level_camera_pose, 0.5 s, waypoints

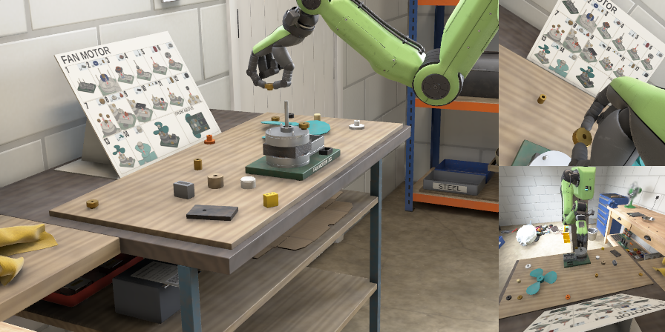R 33 304 1549, 0 100 1, -79 0 61, 8, tips 18 30 107, 19 62 108, 6 44 63, -10 43 56. Base. Camera 491, -1 29 96, 100 4 0
R508576637500600501421500561008t500500500i500500500m500500500r500500500 B500500500

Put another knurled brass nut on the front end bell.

R507595635500600500417500556000t500504498i501493497
